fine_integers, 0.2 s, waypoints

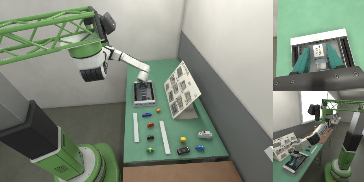R 721 307 71, 24 58 -78, 93 -38 0, 44. Base. Camera 336 -599 877, 24 69 -68, 91 -40 -9
72083,30650,7050,-22045,-14884,-7803,4416,0,0,0

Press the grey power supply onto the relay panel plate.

72015,30671,7396,-22016,-14852,-7805,5916,0,-4,1
